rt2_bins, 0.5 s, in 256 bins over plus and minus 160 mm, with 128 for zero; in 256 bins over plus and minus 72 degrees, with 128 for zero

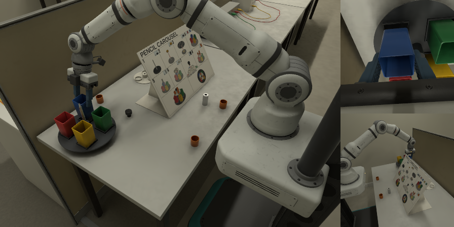R 699 267 120, -2 28 -96, -100 -7 0, 51. Base. Camera -9 670 703, 44 -61 -66, -81 -58 -1

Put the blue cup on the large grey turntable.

0 128 128 115 128 128 128 151 128 128 128
